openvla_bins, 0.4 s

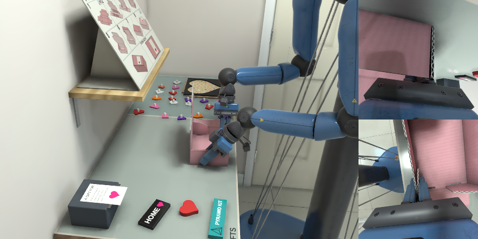R 184 54 1342, -4 99 14, -100 -4 6, 11. L 88 143 1188, -63 67 40, -7 47 -88, 13. Base. Camera 704, 1 -88 -47

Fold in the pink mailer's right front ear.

129 128 128 128 127 128 64 128 128 128 128 128 128 1 128 128 128
